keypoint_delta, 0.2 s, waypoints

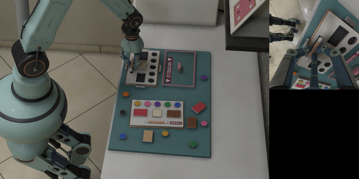R -44 1364 1356, 0 100 0, 99 0 -11, 14, tips 0 -16 147, 12 8 146, -12 8 146. Base. Camera 1408, -2 75 66, 100 3 0

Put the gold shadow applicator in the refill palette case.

R500506499505499500496499501t500502499i499499500m502498499 B500500500
